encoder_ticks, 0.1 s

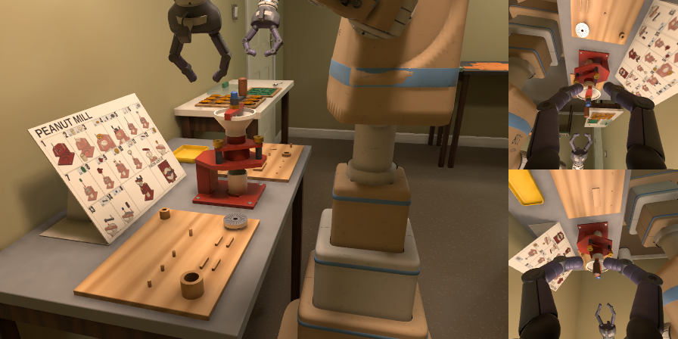R joints 108 55 -76 120 -83 28 -6, 347 -226 362, 8 42 -91, -98 18 0, 27, tips 0 -22 130, 0 22 131. L joints 113 57 -80 117 -84 31 -11, 349 243 372, 7 -42 -90, 99 17 0, 31, tips 0 24 146, 0 -24 147. Torso joints 522. Base. Camera 65 969 478, 23 -90 -37, -97 -24 -2
3282,2679,1187,3411,1098,2366,1975,27,0,-22,130,0,22,131,3338,2700,1134,3381,1097,2401,1921,31,0,24,146,0,-24,147,522,0,0,2048

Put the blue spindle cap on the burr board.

3279,2680,1186,3412,1099,2364,1974,28,0,-22,130,0,22,131,3395,2637,1077,3390,1138,2400,2015,31,0,24,146,0,-24,146,523,0,0,2048
